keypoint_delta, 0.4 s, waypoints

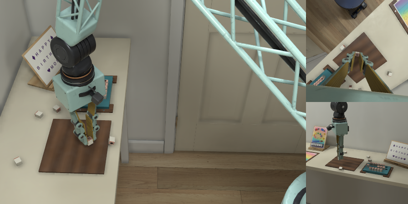R -192 960 835, 0 100 0, -77 0 -63, 17. Base. Camera 1035, 1 70 71, 100 -1 0

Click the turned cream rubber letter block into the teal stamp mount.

R497501652497501487500501513 B500500500
